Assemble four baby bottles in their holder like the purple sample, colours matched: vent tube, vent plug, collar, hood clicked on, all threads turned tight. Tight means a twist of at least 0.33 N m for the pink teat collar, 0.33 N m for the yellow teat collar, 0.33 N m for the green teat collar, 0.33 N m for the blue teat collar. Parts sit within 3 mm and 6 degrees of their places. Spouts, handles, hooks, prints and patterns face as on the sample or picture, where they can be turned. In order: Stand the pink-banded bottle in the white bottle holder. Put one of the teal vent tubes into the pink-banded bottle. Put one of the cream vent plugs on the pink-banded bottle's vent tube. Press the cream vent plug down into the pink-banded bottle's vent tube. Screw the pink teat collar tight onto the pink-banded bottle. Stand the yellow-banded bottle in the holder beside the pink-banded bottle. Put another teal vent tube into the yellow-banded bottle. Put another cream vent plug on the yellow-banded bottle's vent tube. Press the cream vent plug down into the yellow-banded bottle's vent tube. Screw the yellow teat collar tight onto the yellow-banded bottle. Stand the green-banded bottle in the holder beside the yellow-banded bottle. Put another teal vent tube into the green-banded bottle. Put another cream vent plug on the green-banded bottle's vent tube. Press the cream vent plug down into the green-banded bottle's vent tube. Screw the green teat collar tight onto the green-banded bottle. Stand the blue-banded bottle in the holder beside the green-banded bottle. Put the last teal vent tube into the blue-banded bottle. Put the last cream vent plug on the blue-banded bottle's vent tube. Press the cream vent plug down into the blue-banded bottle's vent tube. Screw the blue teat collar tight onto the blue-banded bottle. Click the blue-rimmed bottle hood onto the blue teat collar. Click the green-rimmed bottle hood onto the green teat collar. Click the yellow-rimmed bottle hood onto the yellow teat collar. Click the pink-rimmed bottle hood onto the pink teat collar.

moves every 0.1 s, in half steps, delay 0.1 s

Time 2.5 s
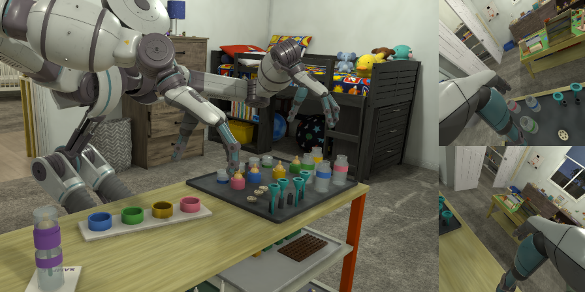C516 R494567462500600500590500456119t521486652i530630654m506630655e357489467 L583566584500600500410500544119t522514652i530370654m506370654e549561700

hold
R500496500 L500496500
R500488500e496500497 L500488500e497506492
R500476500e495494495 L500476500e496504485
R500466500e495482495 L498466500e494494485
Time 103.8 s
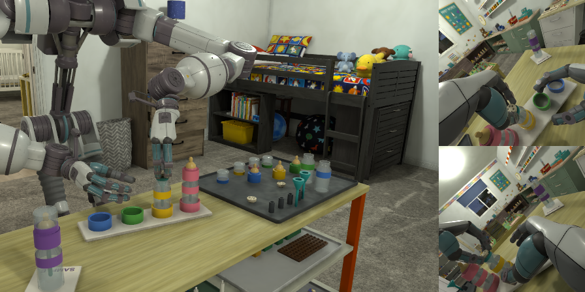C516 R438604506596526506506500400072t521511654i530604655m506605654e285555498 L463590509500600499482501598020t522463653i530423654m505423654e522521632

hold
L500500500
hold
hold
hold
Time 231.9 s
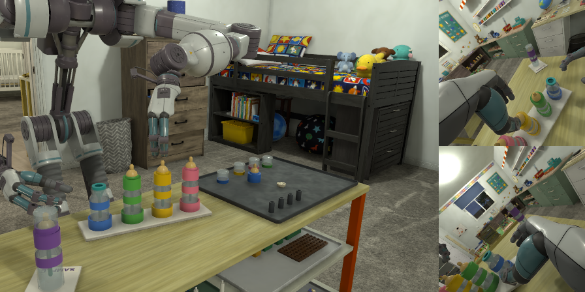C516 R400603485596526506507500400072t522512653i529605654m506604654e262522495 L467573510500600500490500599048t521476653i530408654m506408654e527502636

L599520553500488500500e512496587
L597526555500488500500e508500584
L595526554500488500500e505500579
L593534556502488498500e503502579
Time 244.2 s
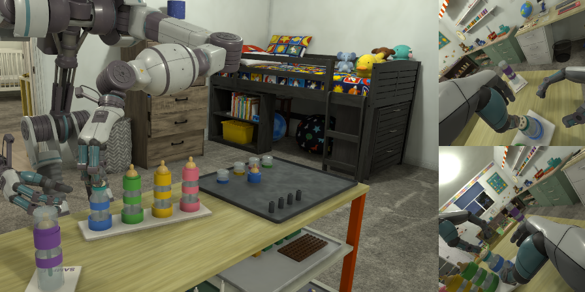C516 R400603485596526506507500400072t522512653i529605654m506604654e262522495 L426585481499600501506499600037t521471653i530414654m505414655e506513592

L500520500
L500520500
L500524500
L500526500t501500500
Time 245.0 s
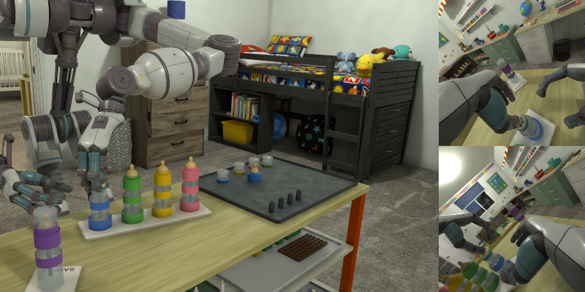C516 R400603486596526506507500400072t522512653i529605654m506604654e262522495 L426588480500600501506499600036t520470653i530414654m505414655e505515591

R512502498 L502510502t503507501i500494500m500494500
R527506498 L504490503t503512501i500491501m500491500e507492505
R538508500 L516460516496498499500t503517501i500489501m500489500e521474519
R544506500 L533432535496494499500t500512500i500493500e537460540
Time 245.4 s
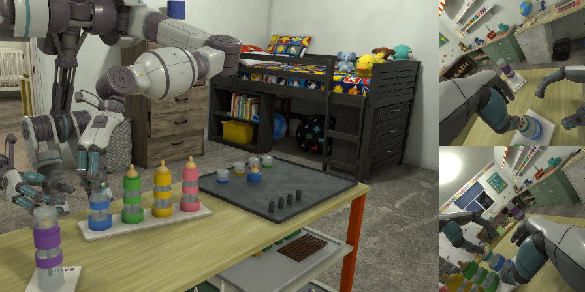C516 R402604486596526506507500400072t522512653i529605654m506604654e263525495 L426587481500600502506498600047t522475653i530408654m505408655e505514591

R548508505 L552434560498490500500t499504500e546462561
R547512507 L566454576500486500500t498498500e551474580
R546512505 L573472583500482500500t499497500e549484590
R546512503 L574484586502480500500e547488596
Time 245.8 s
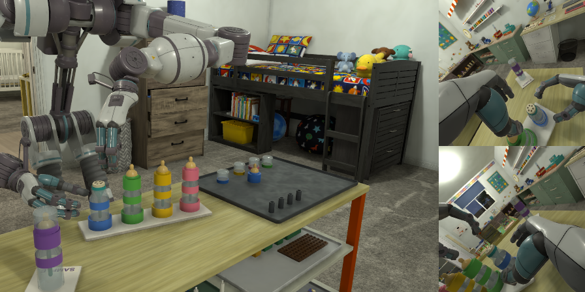C516 R413606486596526507507500400072t522512653i529605654m506604654e269535495 L438574494500600499497501600063t522485654i530401654m505401655e517507608

R538510502 L574492586502480500500e540490599
R528508502 L576496588502482500500e535492604
R520506503 L576500590502482500500e531492606
R516506502 L576508590502482500500e527496609
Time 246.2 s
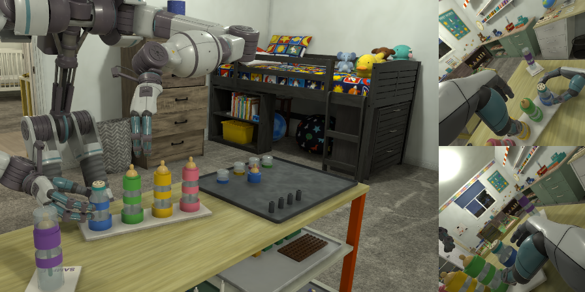C516 R421608486596526506507500400072t522512653i529605654m506604654e273541496 L454572512500600499483501599062t522483654i530401654m505401655e525505631

R512504502 L576512586502480500500e519496606
L579514582502480500500e513496607
R500502500 L579520582502482500500e508498608
L579524580502482498500e502500607
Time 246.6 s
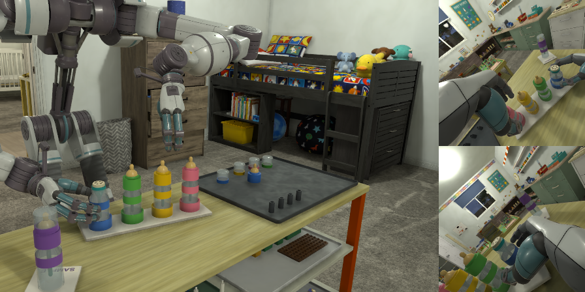C516 R423609487596526506507500400072t522512653i529605654m506604654e274542496 L471575530499600499469500595062t522483654i530401654m505401655e528504655

L580528578502480498500e497500603
L582530575500482500500e491496600
L584536573500482500500e488498595
L587534571502482500500e485496587
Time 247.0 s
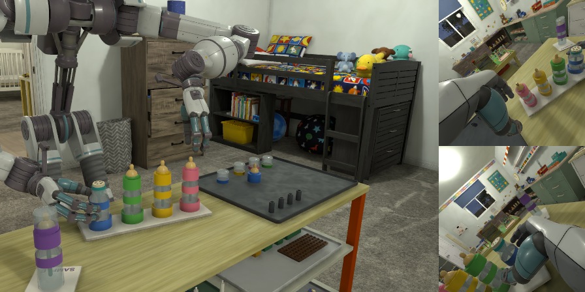C516 R422609487596526506507500400072t522512653i529605654m506604654e274542496 L488581547500600500457500590062t522483654i530401654m505401655e526504677

L585534569502480500500e484496583
L585534569500480498500e482494578
L585536567500482498500e479496572
L587536567500482500500e478494570
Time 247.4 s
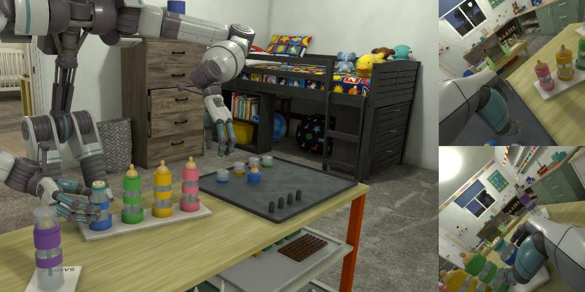C516 R422609487596526506507500400072t522512653i529605654m506604654e274542496 L506588562500600500444500583062t522483654i530401654m505401655e523503694

L587536569500480500500e479492564
L585538569500480500500e479492558
L581536566500484498500e481492550
L578532562500488498500
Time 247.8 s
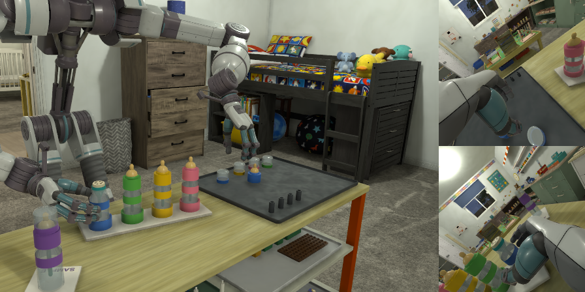C516 R422609487596526506506500400072t522512653i529605654m506604654e274542496 L524596576499600500434500575062t522483654i530401654m505401655e518501706

L563526550500492500500
L545518535
L524510518
L507504507
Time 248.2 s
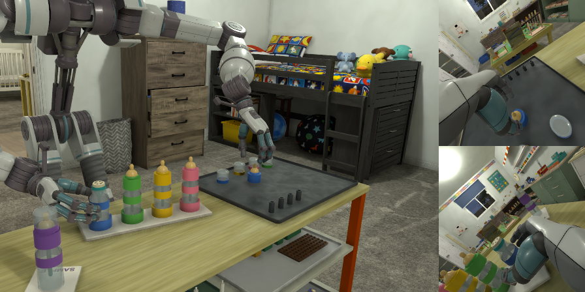C516 R423609487596526506506500400072t522512653i529605654m506604654e274542496 L536600585499600500430500572062t522483654i530401654m505401655e516500711

hold
hold
Rt500502500i500499500m500499500 L500518498
Rt500505500i500495500m500496500 L502540498
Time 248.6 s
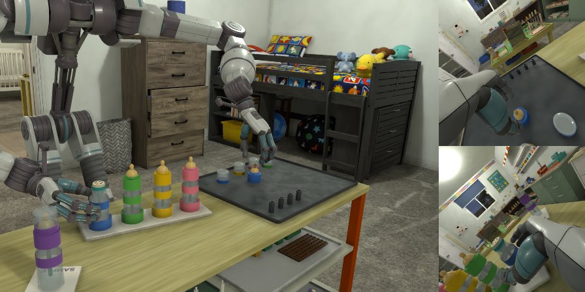C516 R422609487596526506506500400072t522512653i529605654m506604654e274542496 L537601586500600500430500572062t522483654i530401654m505401655e515501711

Rt500505500i500497500m500499500 L502564498
Rt500516499i500490500m500495500 L500572498
Rt500501500i500498500m500498500 L498564500e505522477
Rt500507500i500494500m500496500 L500544502
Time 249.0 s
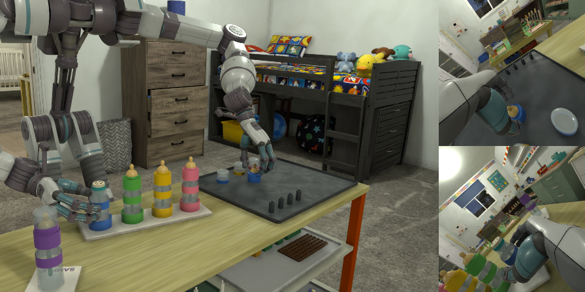C516 R423609487596526506506500400057t522522653i529598654m506601654e274542496 L537614586499600500430500572062t522483654i530401654m505401655e517506707

Rt500493500i500503500m499500500 L500520500500500498500
Rt500495500 L498510502
Rm500501500
hold
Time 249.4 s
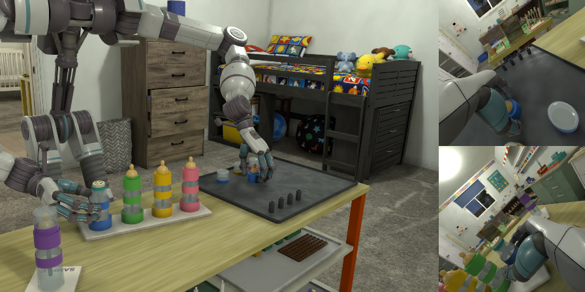C516 R422609487596526506506500400061t522517653i529599654m505600654e274542496 L537619586500600500430500572062t522483654i530401654m505401655e517507706

Lt499498499i500502500m500502500
Lt499495500i500505500m500505500
hold
Lt500496500i500505500m500505500
Lt500496500i500505500m500505500
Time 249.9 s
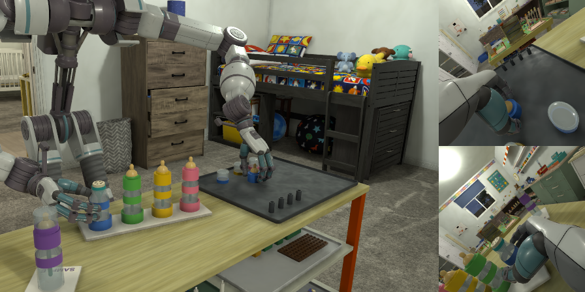C516 R423609487596526506506500400063t521516653i529599654m506600654e274542496 L537619586500600500430500572053t521479654i530406654m505405655e517507706

Lt500496500i500505500m500505500
Lt500496500i500505500m500505500
Lt500495500i500505500m500505500
Lt500495500i500504500m500505500
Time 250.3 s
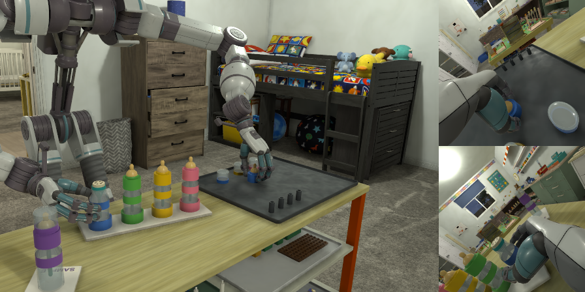C516 R423609487596526506506500400063t521516653i529599654m506600654e274542496 L537619586500600500430500572043t521475654i530412655m505411655e517507706

Lt500494499m500502499
Lt501480496i500511498m501506498
Lt503467490i500519494m501510496
L500498500t503464489i499522493m501512496
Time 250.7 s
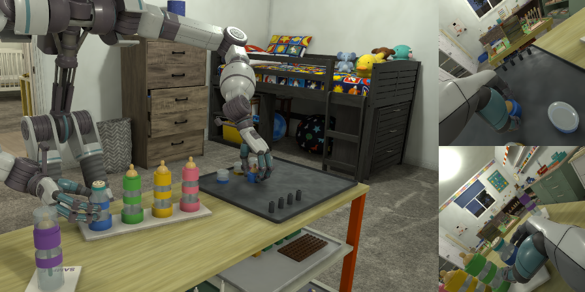C516 R422609487596526506506500400063t521516653i529599654m506600654e274542496 L537619586500600500430500572039t521472653i530413655m506412655e517507706

L500484500t503464489i499524493m500515496
L496466497
L482444485
L462430472m501514495
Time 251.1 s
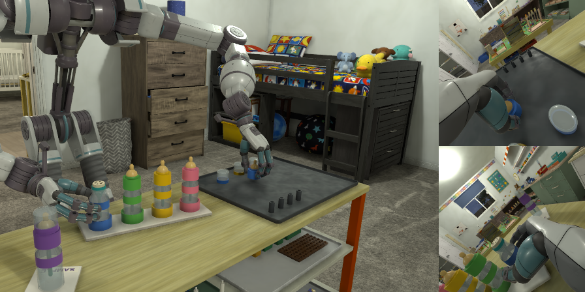C516 R423609487596526506506500400063t521516653i529599654m506600654e274542496 L536612585500600500430500572038t521472653i530414654m505413655e517505707

L440430457
L427440445500502500500e517494466
L418452438500504500500
L415456435
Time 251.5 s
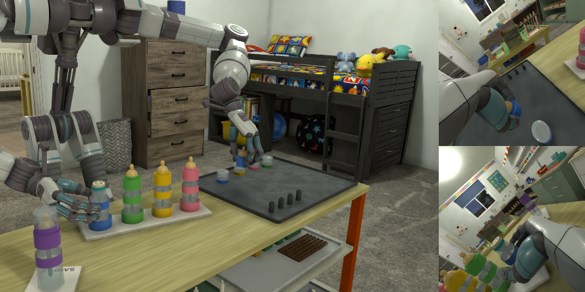C516 R422609487596526506506500400063t521516653i529599654m506600654e274542496 L521599574501600499431501572038t521472653i530414654m505413655e519504702

L411462434502502502500
L411468434502504502500e522514420
L411470434e521514414
L411470432500504500500e518518408
